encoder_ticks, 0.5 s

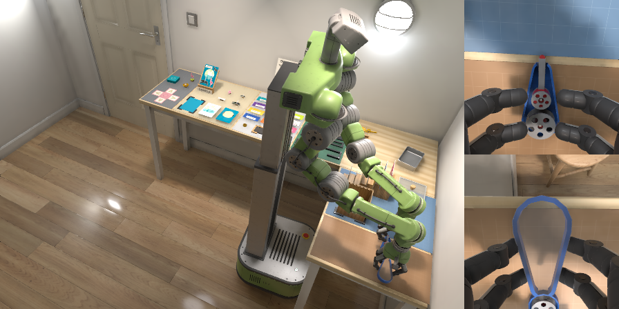R joints 19 -19 74 42 140 119 -57, 471 -336 58, 0 0 -100, -100 5 0, 43, tips 18 -28 146, 18 31 146, -18 23 146, -18 -21 146. L joints -44 35 13 45 38 -115 -101, 479 -185 42, 0 0 -100, 100 -5 0, 26, tips 18 21 131, 18 -21 131, -18 -21 131, -18 21 131. Torso joints 749. Base. Camera 115 -1233 1301, -25 69 -68, 93 37 3
2268,1832,2888,2526,3637,3402,1402,43,18,-28,146,18,31,146,-18,23,146,-18,-21,146,1550,2442,2200,2564,2479,745,894,26,18,21,131,18,-21,131,-18,-21,131,-18,21,131,749,0,0,2048

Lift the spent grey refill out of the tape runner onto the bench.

2268,1831,2888,2526,3637,3403,1402,28,18,3,132,18,-15,124,-18,-21,121,-18,20,122,1550,2466,2153,2532,2439,825,853,26,18,21,131,18,-21,131,-18,-21,131,-18,21,131,749,0,0,2048
